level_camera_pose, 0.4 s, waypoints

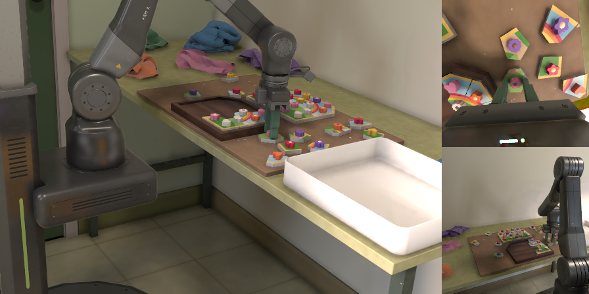R 153 592 1563, 0 100 0, 24 0 -97, 32. Base. Camera 632, 2 38 92, 100 -4 0
R538648641500600500524500403032 B500500500

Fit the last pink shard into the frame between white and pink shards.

R538648641500600500525500403012 B500500501
